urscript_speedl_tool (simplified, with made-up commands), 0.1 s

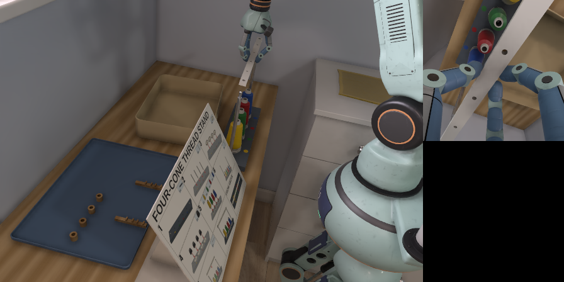R 169 437 1011, 0 100 -1, -97 0 25, 18, tips 0 -23 147, 12 9 144, -10 9 145. Base. Camera 751, 6 61 79, 99 -10 0

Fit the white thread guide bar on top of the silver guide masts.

speedl(in_tool([-0.001, 0.005, 0.054, 0.17, 0.00, 0.09]), a=5)
rq_move(250)
set_thumb([0.000, 0.000, 0.000])
set_index([0.000, 0.000, 0.000])
set_middle([0.000, 0.000, 0.000])
set_base([0.000, 0.000, 0.00])
